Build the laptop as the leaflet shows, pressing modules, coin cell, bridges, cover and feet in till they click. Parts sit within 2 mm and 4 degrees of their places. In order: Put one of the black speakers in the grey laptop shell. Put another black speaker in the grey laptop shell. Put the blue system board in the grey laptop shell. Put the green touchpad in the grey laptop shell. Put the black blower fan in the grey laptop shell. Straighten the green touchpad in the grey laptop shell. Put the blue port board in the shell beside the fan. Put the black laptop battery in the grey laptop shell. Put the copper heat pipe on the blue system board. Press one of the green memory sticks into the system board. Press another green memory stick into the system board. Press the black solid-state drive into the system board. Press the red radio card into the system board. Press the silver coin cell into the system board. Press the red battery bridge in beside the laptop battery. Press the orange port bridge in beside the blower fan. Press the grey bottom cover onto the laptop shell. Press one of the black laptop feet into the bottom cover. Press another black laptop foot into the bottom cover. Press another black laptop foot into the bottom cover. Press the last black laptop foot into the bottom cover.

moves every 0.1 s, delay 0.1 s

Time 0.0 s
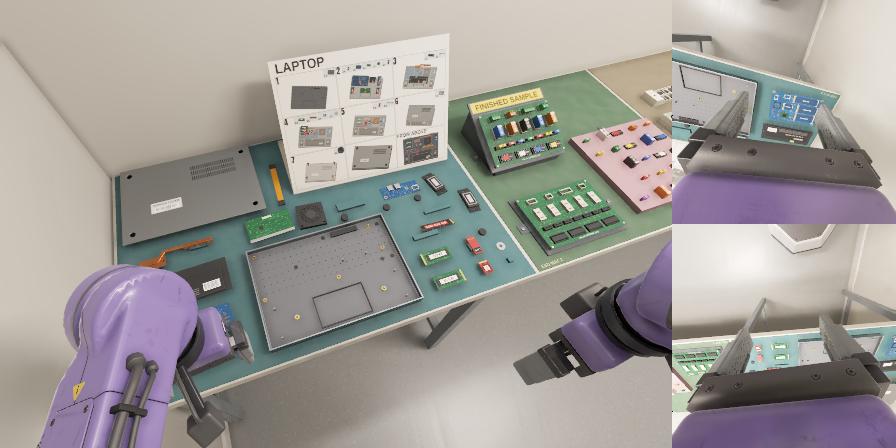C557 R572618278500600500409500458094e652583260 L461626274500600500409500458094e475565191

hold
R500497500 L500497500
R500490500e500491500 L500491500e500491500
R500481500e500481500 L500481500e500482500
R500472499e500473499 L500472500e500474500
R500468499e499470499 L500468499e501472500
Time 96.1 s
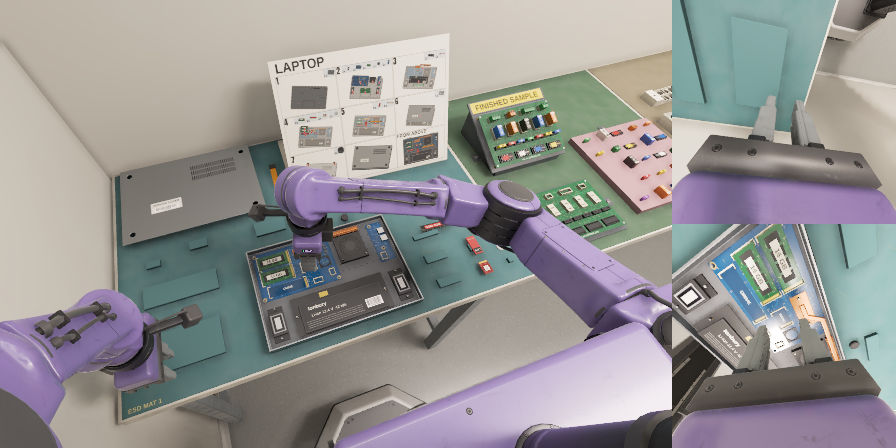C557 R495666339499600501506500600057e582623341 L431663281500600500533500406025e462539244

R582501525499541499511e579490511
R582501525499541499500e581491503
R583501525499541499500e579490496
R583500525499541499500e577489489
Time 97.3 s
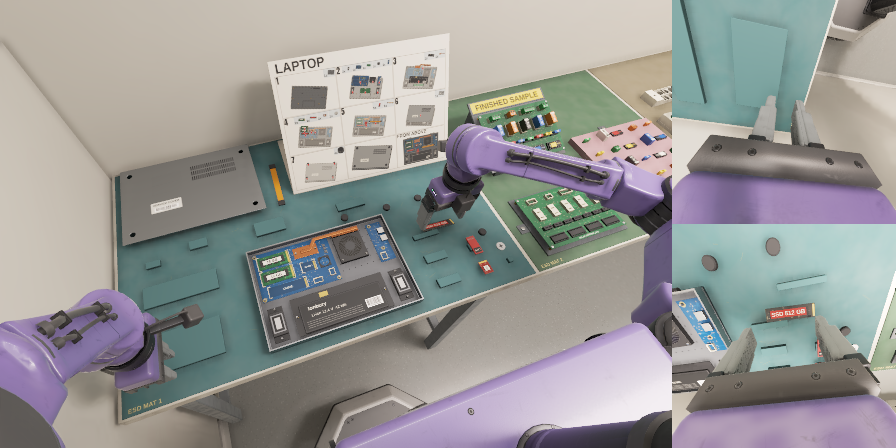C557 R563668363500600500595500531083e641617334 L431663281500600500533500406025e462539244

R502513501
R501510500
R500505500
hold
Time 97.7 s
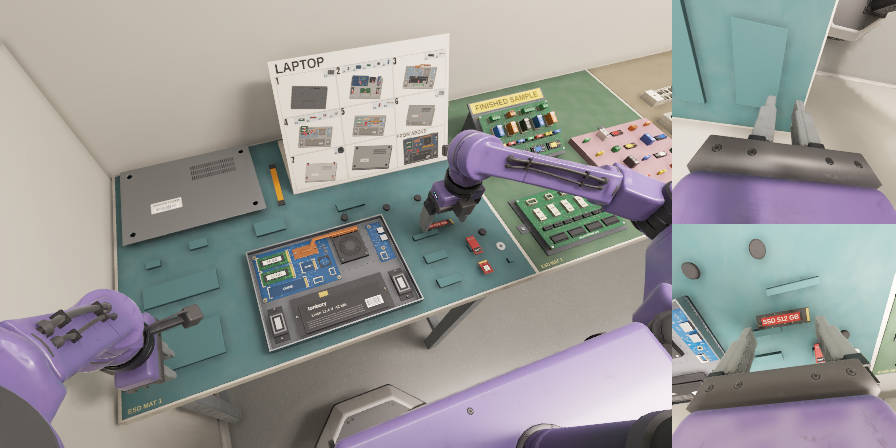C557 R563672363500600500595500530083e642618334 L431663281500600500533500406025e462539244

hold
hold
R500500500499500500505
R500500500498500500500
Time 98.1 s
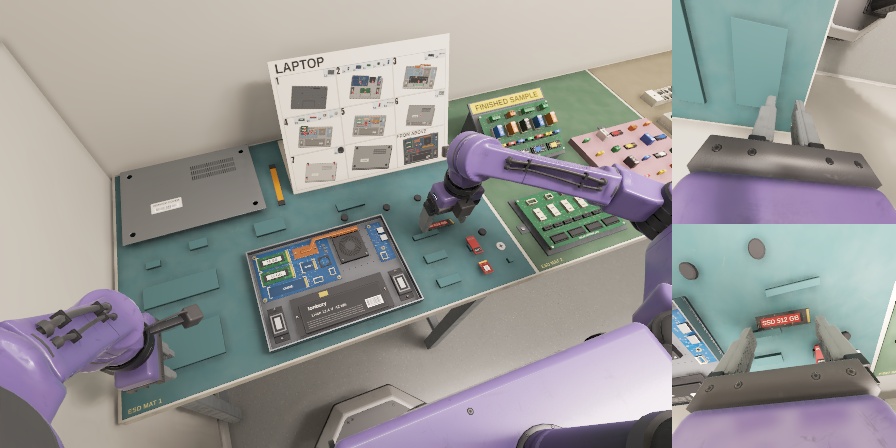C557 R563672363500600500595500530088e642618334 L431663281500600500533500406025e462539244

R500500500496500499500
R499500500494500499500
R499500500491500498500
R500499500490500497500
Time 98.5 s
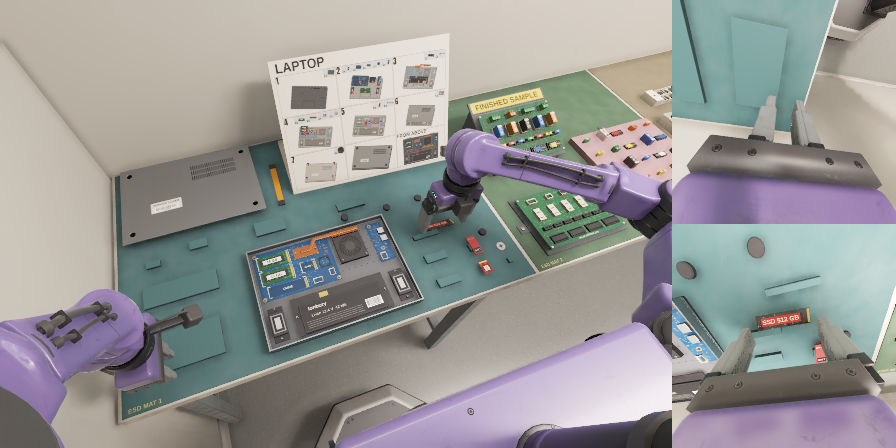C557 R563672363502600492595501530088e640618335 L431663281500600500533500406025e462539244

R500499500489500497500
R500499500488501497500
R499499500488501497500
R500499500488501497500
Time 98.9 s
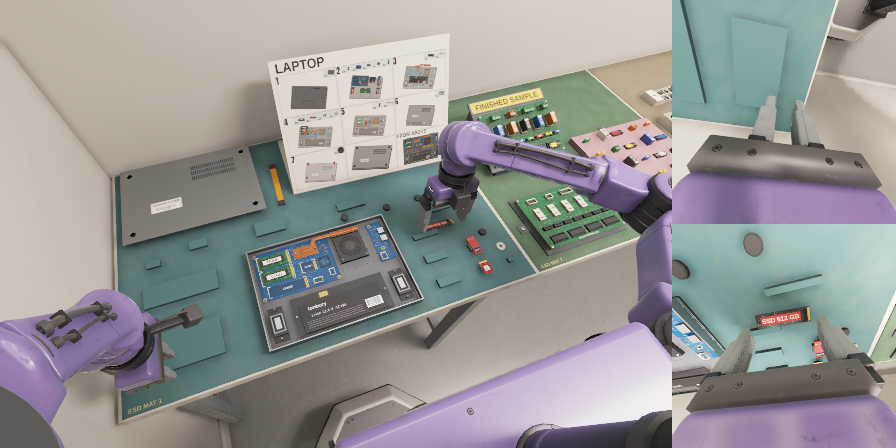C557 R563672363505598481596501530088e636616337 L431663281500600500533500406025e462539244

R500499500489500497500
R500500501489500497500
R500501500491500498500
R499504500493500498500
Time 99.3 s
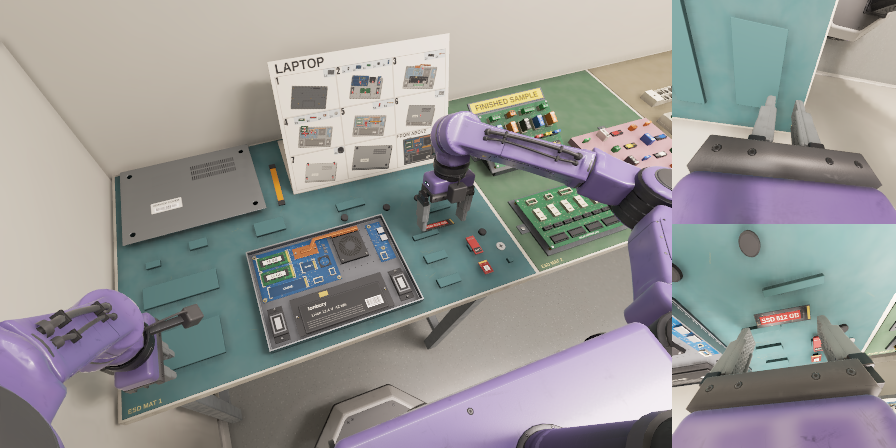C557 R563672363509595469596501529088e631616340 L431663281500600500533500406025e462539244

R500509500e494507502
R500513500
R500514500
R500512500
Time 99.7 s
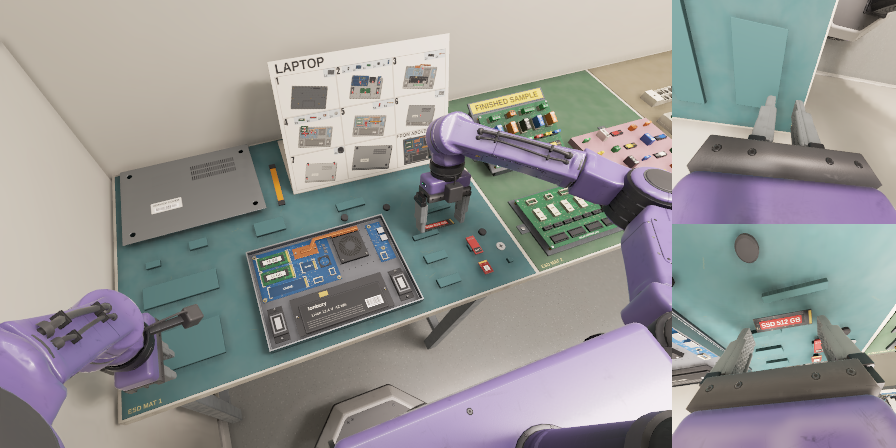C557 R563676363510593466596500529088e630618340 L431663281500600500533500406025e462539244

R500508500
hold
hold
hold
hold
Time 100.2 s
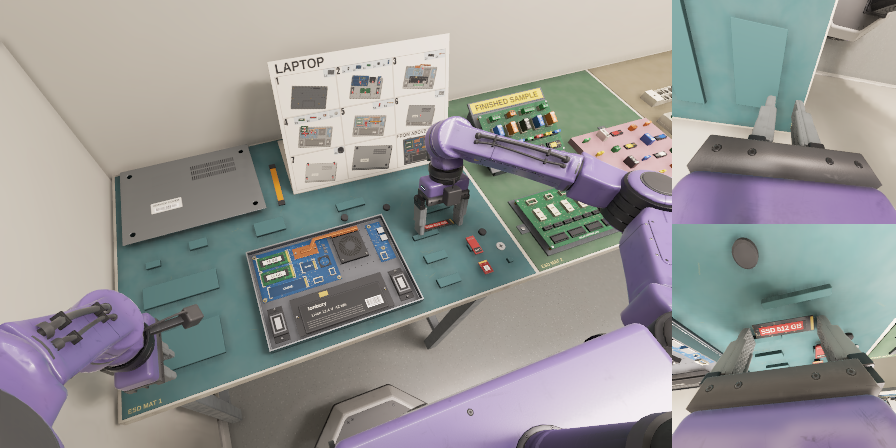C557 R563677363510593466596501529088e629619340 L431663281500600500533500406025e462539244

R500502499500500500487
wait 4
R501502500500500499495
hold
hold
hold
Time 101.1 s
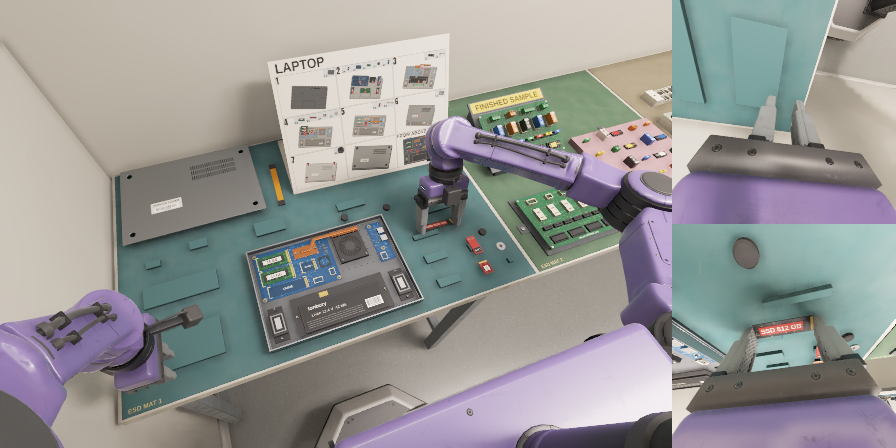C557 R563677363510593465596501529079e629619340 L431663281500600500533500406025e462539244

R501496500
R501489500
R500479499
R497472498
R489472495501500501500
